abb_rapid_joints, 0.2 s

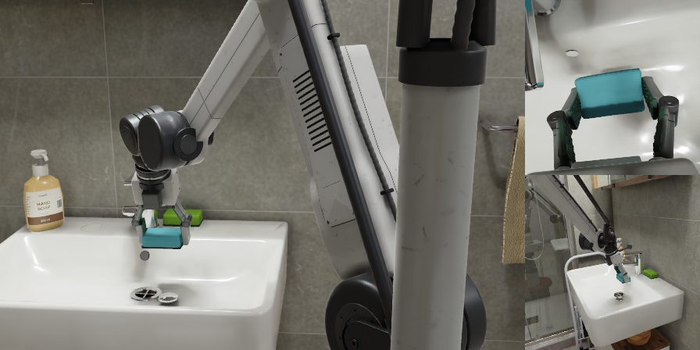R joints 32 28 132 -14 75 43, 576 -404 899, 10 -33 -94, -96 -29 0, 73. Torso joints 238. Base. Camera -82 670 1361, 37 -89 -26, -92 -38 -1
MoveAbsJ [31.7,27.5,132.1,-13.7,75.1,43.3], vmax, fine, tool0;
g_MoveTo 72.5;
Set_torso [238.4];
Set_base [0.0,0.0,0.0];

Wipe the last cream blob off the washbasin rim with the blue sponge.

MoveAbsJ [26.6,32.2,128.6,-14.7,76.3,48.4], vmax, fine, tool0;
g_MoveTo 71.8;
Set_base [-0.1,0.0,0.0];
